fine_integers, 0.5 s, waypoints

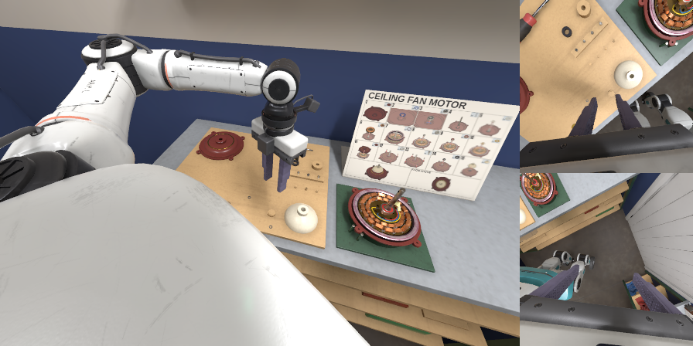R 272 -379 430, 0 0 -100, 0 -100 0, 128. L 379 297 139, 1 0 -100, -3 -100 0, 44. Base. Head 49 46. Camera 123 61 527, 45 53 -72, 76 -65 0
27219,-37935,42999,-31399,-14,-2,12800,37903,29744,13911,31366,-414,155,4369,0,0,0,8599,8008

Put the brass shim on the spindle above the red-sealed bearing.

27213,-37941,42988,-31415,-15,-8,12800,25962,42901,5880,31408,-414,25,4369,-1,-1,0,8578,8006
